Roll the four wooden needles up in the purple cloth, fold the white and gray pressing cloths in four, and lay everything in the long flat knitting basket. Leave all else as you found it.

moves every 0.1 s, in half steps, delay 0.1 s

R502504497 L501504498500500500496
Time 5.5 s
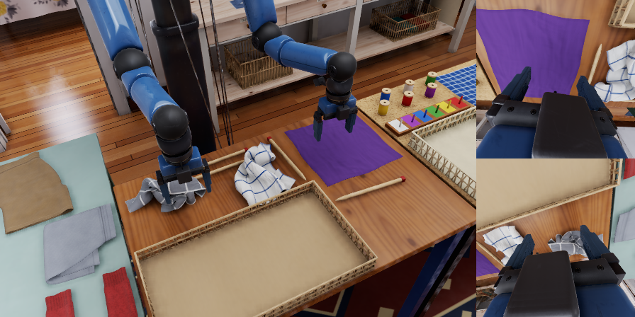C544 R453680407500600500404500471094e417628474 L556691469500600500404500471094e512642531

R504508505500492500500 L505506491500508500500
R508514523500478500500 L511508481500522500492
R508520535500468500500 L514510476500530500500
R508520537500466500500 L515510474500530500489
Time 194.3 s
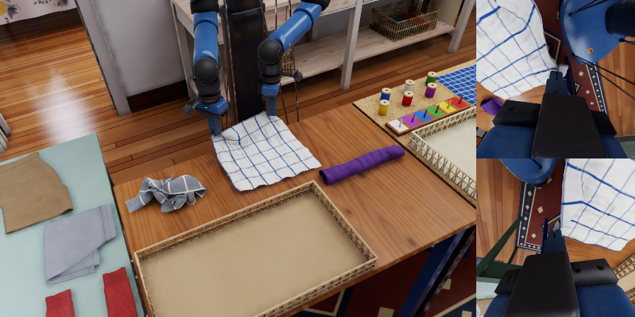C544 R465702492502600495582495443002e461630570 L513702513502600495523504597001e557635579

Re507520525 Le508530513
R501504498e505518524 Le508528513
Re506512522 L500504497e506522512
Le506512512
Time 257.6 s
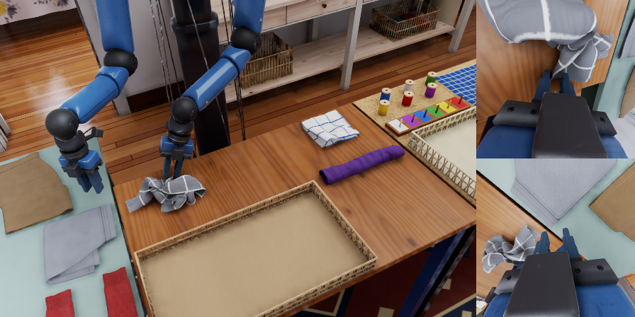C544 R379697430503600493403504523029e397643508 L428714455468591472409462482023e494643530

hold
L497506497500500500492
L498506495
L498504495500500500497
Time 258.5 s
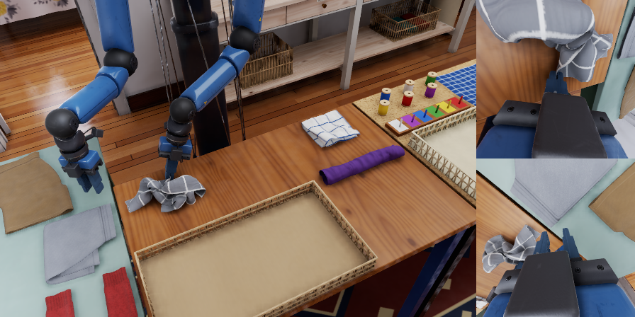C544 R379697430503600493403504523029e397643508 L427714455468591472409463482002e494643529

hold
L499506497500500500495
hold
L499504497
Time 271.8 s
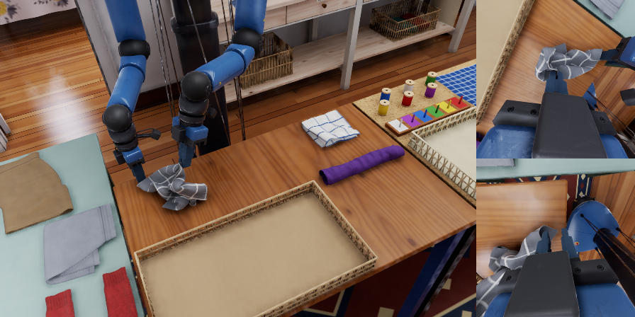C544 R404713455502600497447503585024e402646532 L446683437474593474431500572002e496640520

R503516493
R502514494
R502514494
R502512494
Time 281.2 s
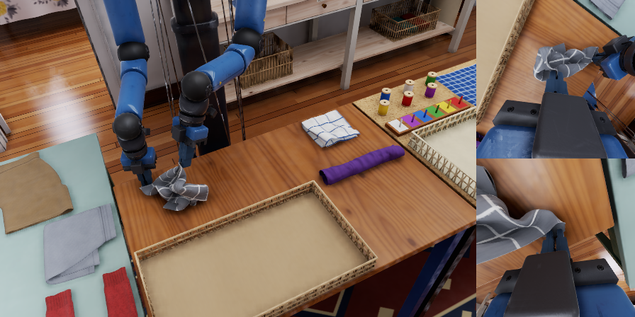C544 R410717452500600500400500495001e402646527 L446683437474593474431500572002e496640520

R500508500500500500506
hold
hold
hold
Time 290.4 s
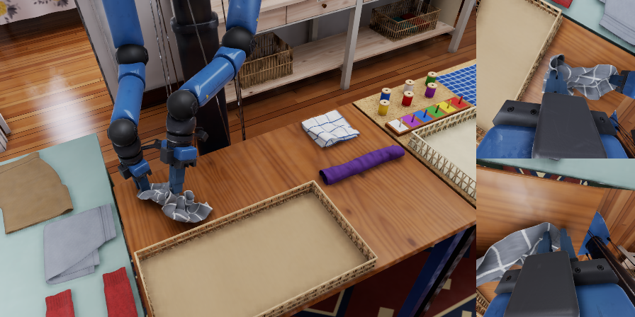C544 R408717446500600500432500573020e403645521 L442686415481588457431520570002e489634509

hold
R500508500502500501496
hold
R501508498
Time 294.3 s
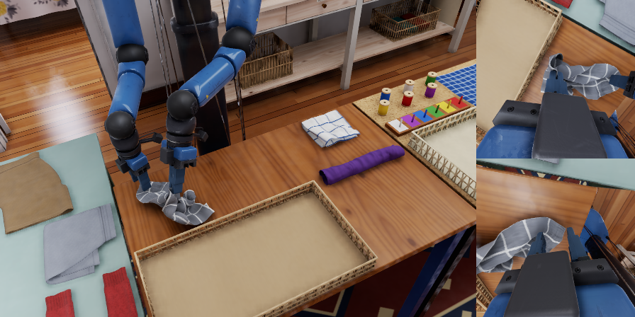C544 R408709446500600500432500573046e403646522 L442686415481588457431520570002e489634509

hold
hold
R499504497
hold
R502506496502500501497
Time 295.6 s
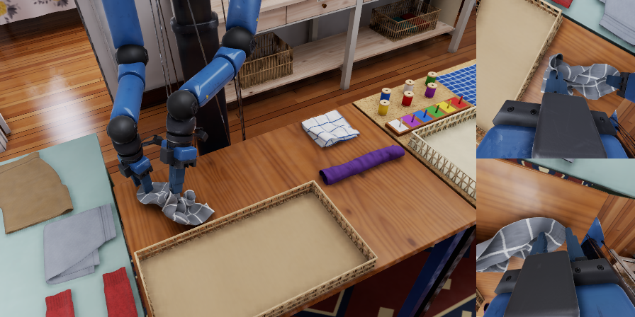C544 R409714444500600499424501565039e403645521 L442686415481588457431520570002e489634509

R501516498
R501514498
R502514496
R500514496
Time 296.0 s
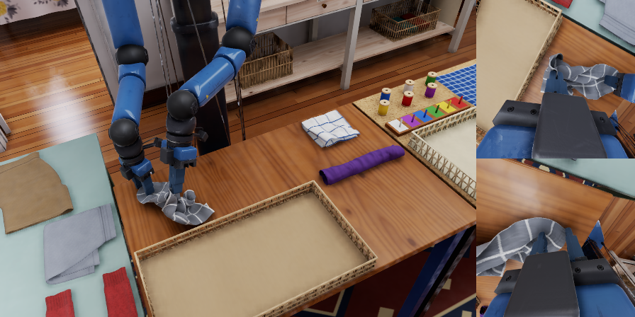C544 R409716445500600499424501564039e403645520 L442686415481588457431520570002e489634509

hold
R501512498
hold
hold
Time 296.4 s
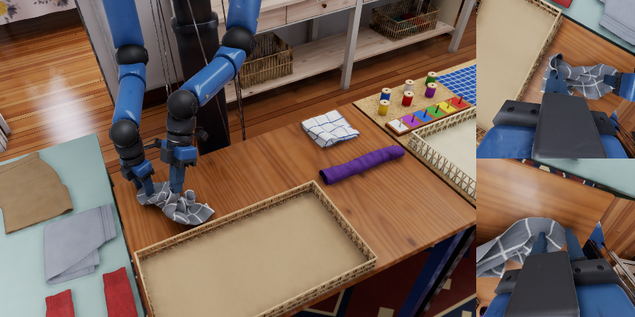C544 R409717444500600499424501565039e403645520 L442686415481588457431520570002e489634509

hold
hold
R501512498500500500496
hold
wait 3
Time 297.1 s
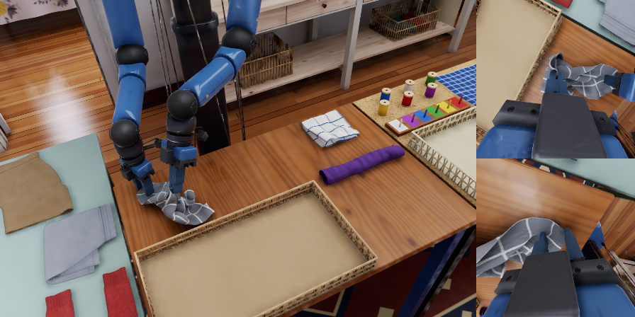C544 R409717444500600499424501564035e403645520 L442686415481588457431520570002e489634509

hold
R499512497503500499496
hold
R501512498500500500500
hold
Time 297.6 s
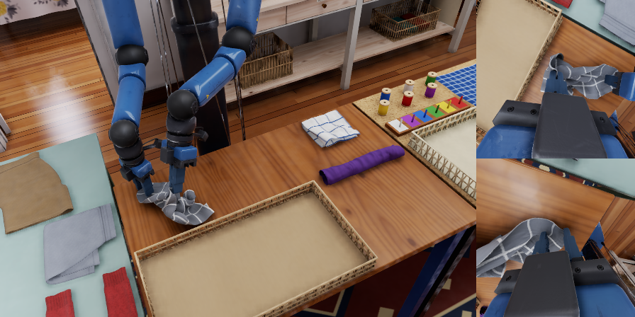C544 R410717444501600499423501564031e403645520 L442686415481588457431520570002e489634509

R498512499500500500496
hold
R501512498
hold
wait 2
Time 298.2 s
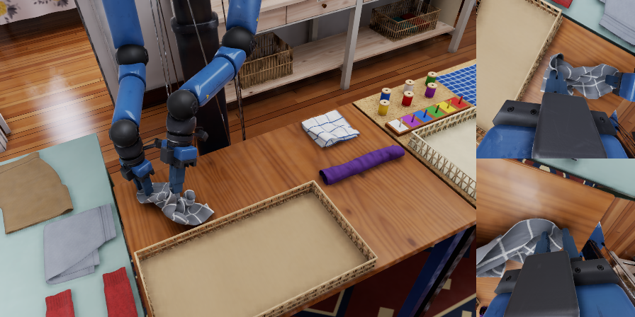C544 R409717444501600499423501564028e403645520 L442686415481588457431520570002e489634509

R501512498502500501496
hold
R501512498500500500496
hold
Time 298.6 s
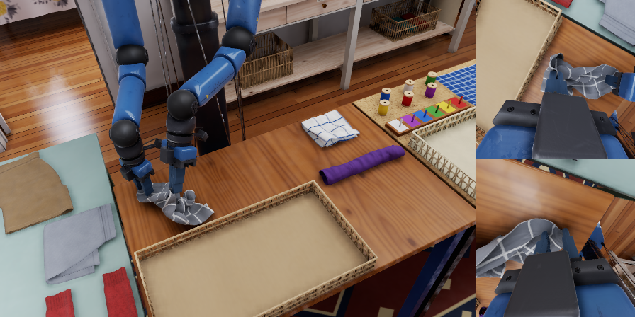C544 R410717444500600499423501564025e403645520 L442686415481588457431520570002e489634509

hold
hold
R498512499503500499495
hold
hold
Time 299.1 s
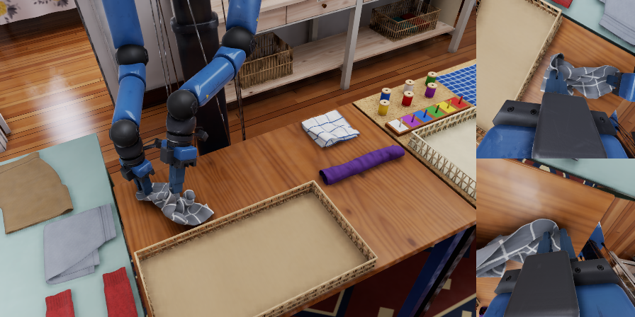C544 R409717444501600500423501564020e403645520 L442686415481588457431520570002e489634509

hold
R500512500500502500495
hold
R500512500502500501500
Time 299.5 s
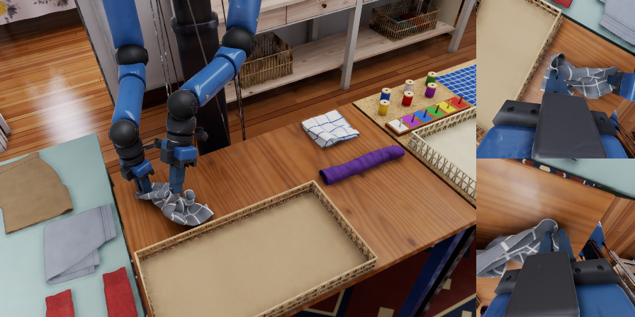C544 R409717444501600499424501565015e403645520 L442686415481588457431520570002e489634509

hold
R500512500502500501496
hold
hold
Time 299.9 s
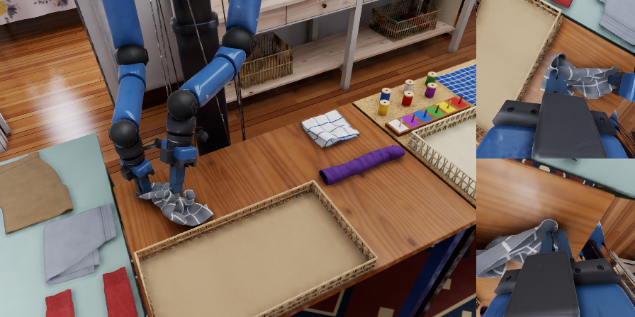C544 R409717444500600499424501565012e403645520 L442686415481588457431520570002e489634509

hold
R500512500502500501496
hold
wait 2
R498512499500500500497
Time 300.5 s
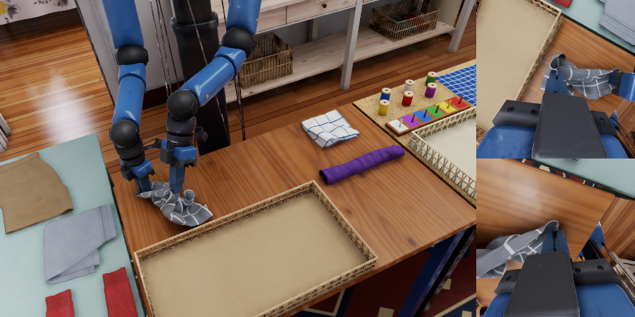C544 R410717444500600499424501564008e403645520 L442686415481588457431520570002e489634509

hold
R500512500502500501504
hold
R500512500503500499495
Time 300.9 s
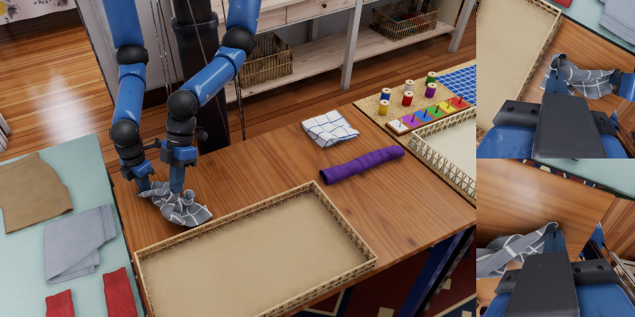C544 R410717444500600499424501564003e403645520 L442686415481588457431520570002e489634509

hold
hold
hold
hold
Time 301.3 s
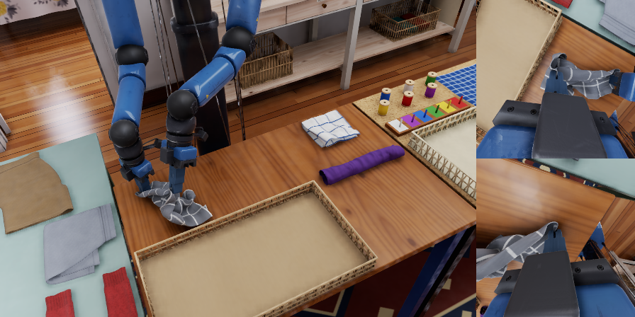C544 R410717444501600499423501564002e403645520 L442686415481588457431520570002e489634509

R498510499
hold
R500508500
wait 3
R501504498
R501498498502498501500
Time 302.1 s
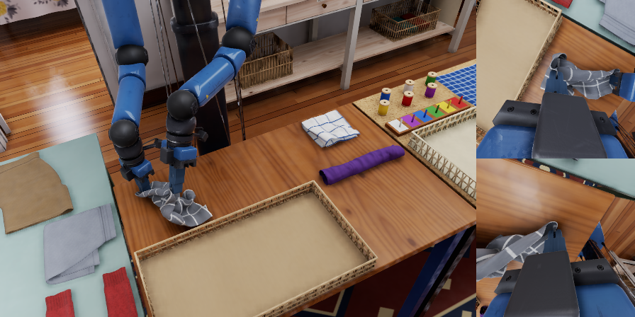C544 R410716444501600500423501564002e403645520 L442686415481588457431520570002e489634509

R502494496
R502492494500496500500
R502492494
R503492497499498502500
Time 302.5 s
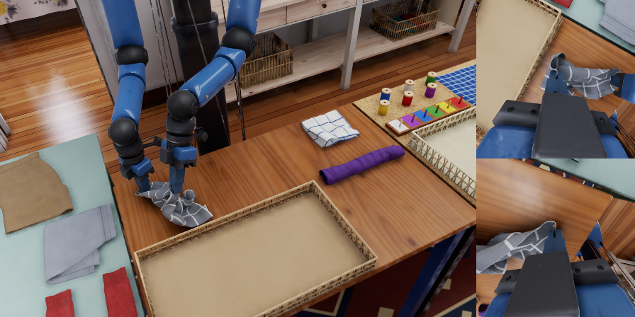C544 R410714444501600500422501562002e403645520 L442686415481588457431520570002e489634509

hold
R501502498502498501500
hold
hold
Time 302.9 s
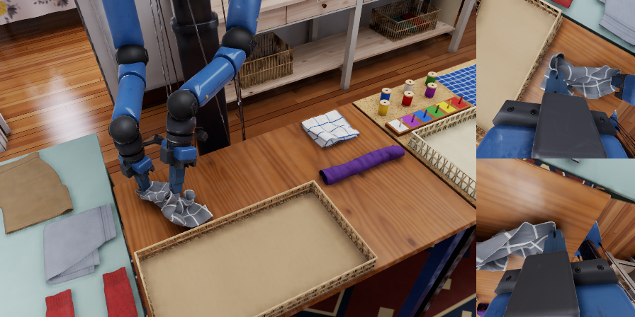C544 R410713444500600500421500562002e403645520 L442686415481588457431520570002e489634509

hold
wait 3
R502494496e497492523 L500494496e503500519
R502478496e497476523 L500478496e503482519
R500464496e497464523 L500464496e503470519
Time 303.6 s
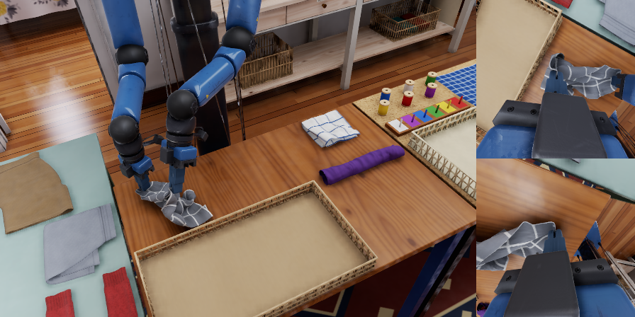C544 R410711444500600500421500562002e403643520 L442684415481588457431520570002e489632509

R499460497e496462524 L499458497e503468519
R501462498e498462525 L499462497e503470519
R501472498e496462524 L499472497e503470519
R501488498e497478523 L500488496e503486519
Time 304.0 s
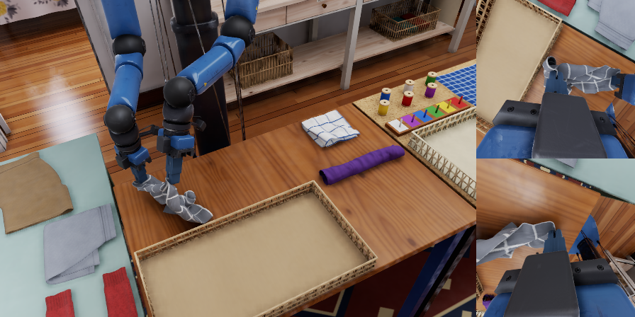C544 R410702444500600500421500562002e403634520 L442675415481588457431520570002e489623509

hold
hold
hold
hold
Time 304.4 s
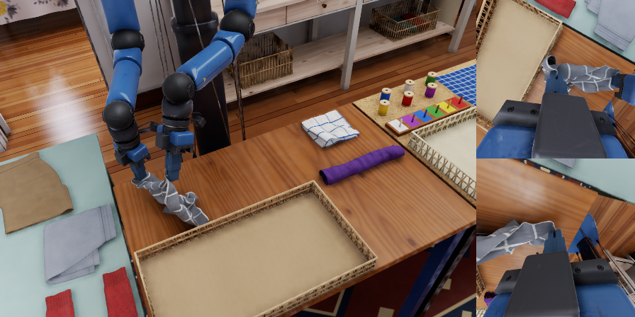C544 R410700444500600500421500562002e403633520 L442674415481588457431520570002e489622509

hold
hold
hold
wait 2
R507492488498490499500 L512500503502488505500
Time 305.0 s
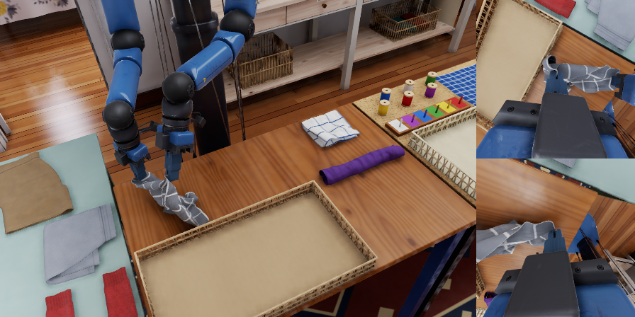C544 R410700444500600500421500562002e403633520 L442674415481588457431520570002e489622509

R512480481496480498500 L526496511506476511500
R515476480496476500500 L530494510507472514500
R517478481497474501500 L530492510507472514500
R517478481497474501500 L530492510507472514500
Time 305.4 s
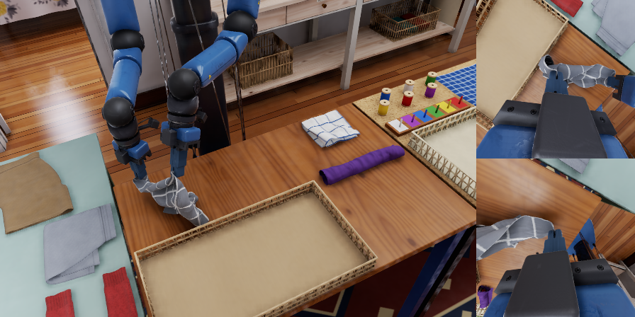C544 R413696441500600497413501549002e404633518 L447672418481588457419511558002e492624513

R515478480496476500500 L528494512508472512500
R515478480496476500500 L527492509507470514500
R517478481498474499500 L528492510507470514500
R517478481498474499500 L528492512507472514500
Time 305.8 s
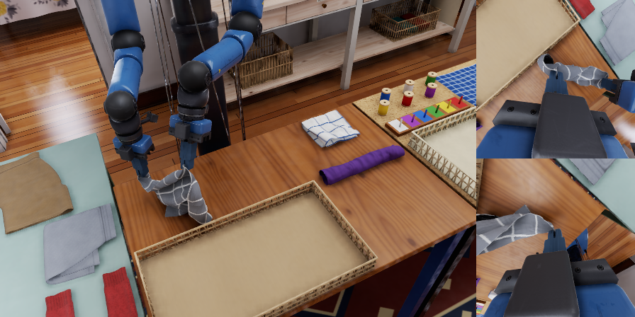C544 R416690437500600495405502531002e404632516 L454669421481589458408499538002e496627516

R517478481496476500500 L527492509507472514500
R516478483496476500500 L527492509507470514500
R516478483496476500500 L527492509507472514500
R517478481496476500500 L527492509508472512500
